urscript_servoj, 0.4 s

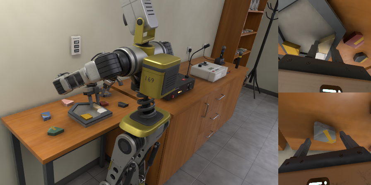R joints 61 52 -91 99 -124 53 37, 473 -224 827, 31 12 -94, -34 94 0, 92. L joints 58 8 -82 79 -107 94 66, 358 -15 845, -28 3 -96, -7 -100 -1, 39. Torso joints 473. Base. Camera -509 835 1502, 50 -76 -41, -80 -58 11
servoj([1.0677, 0.9062, -1.5901, 1.7225, -2.1728, 0.9306, 0.6465]) # right
rq_move(41) # right
servoj([1.0055, 0.1361, -1.4263, 1.3838, -1.8711, 1.6479, 1.1513]) # left
rq_move(165) # left
set_torso([0.473])
set_base([0.000, 0.000, 0.0000])

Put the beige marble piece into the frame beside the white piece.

servoj([1.0635, 0.9093, -1.5908, 1.7243, -2.1815, 0.9191, 0.6414]) # right
rq_move(134) # right
rq_move(130) # left
